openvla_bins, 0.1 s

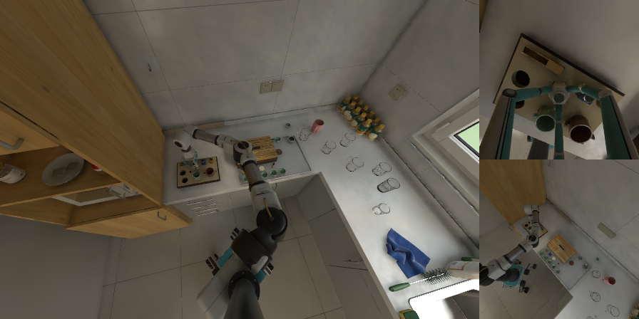R -325 40 1150, 0 52 85, 98 -17 10, 32, tips 0 -23 199, 20 11 199, -20 11 199. Base. Head -46 59. Camera 1074, 0 -51 -86

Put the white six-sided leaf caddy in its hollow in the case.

128 129 130 128 128 128 25 128 128 128 128 128 128 128 128 128 128 128 128 128 128
